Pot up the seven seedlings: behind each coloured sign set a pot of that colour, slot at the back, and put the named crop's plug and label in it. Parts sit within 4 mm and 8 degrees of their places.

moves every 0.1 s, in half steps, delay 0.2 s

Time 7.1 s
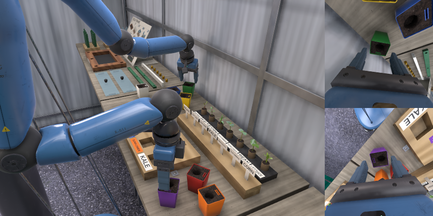C530 R503627371500600500519500598067e428576343 L535629542513594531408500539067e460561481

R508540501
R506552501
R504544499
R502530500
R500514500500500500500
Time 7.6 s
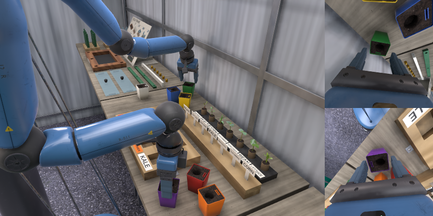C530 R505637371500600500519500598067e430576343 L535629542513594531408500539067e460561481

R498504500
hold
hold
R500498500500500500497
hold
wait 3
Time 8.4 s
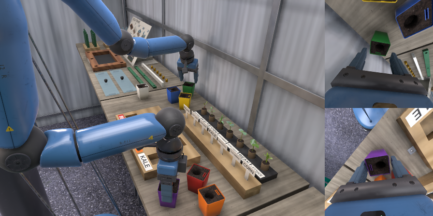C530 R505639371500600500519500598067e430576343 L535629542513594531408500539067e460561481

R500500498500500500497
hold
R500500500500500500497
hold
R500500500500500500497
